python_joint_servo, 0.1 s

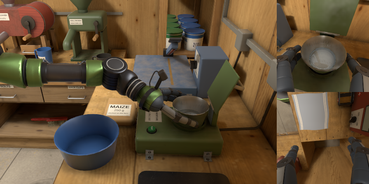R joints 42 64 23 -28 -115 -47, 529 -683 1086, 0 0 -100, 100 0 0, 126, tips 0 -75 146, 12 74 147, -12 74 147. L joints 15 6 77 71 -50 24, 694 289 961, 90 13 -42, 15 -99 0, 111, tips 0 65 146, 12 -64 147, -12 -64 147. Torso joints 761. Camera 590 -293 1350, -5 87 -49, 100 5 -1
right.servo_j([0.729, 1.112, 0.396, -0.493, -2.015, -0.827])
right.gripper.move(0.126)
right.move_thumb(0.000, -0.075, 0.146)
right.move_index(0.012, 0.074, 0.147)
right.move_middle(-0.012, 0.074, 0.147)
left.servo_j([0.268, 0.113, 1.338, 1.241, -0.867, 0.415])
left.gripper.move(0.111)
left.move_thumb(0.000, 0.065, 0.146)
left.move_index(0.012, -0.064, 0.147)
left.move_middle(-0.012, -0.064, 0.147)
torso.move(0.761)

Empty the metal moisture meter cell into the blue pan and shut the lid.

right.servo_j([0.729, 1.111, 0.398, -0.493, -2.017, -0.828])
left.servo_j([0.266, 0.133, 1.307, 1.248, -0.862, 0.403])
left.gripper.move(0.106)
left.move_thumb(0.000, 0.059, 0.147)
left.move_index(0.012, -0.059, 0.148)
left.move_middle(-0.012, -0.059, 0.148)
